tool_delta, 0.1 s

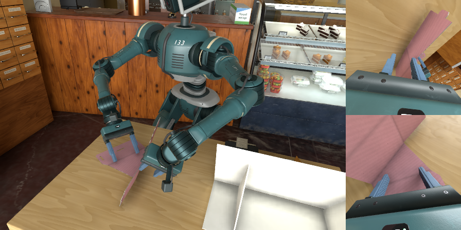R -155 585 685, 41 69 -59, -83 0 -56, 80. L -54 531 550, -44 80 41, -87 -49 2, 40. Base. Camera 602, 2 51 86, 100 -4 0

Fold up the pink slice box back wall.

R496500503500499500500 L497524501488500501501
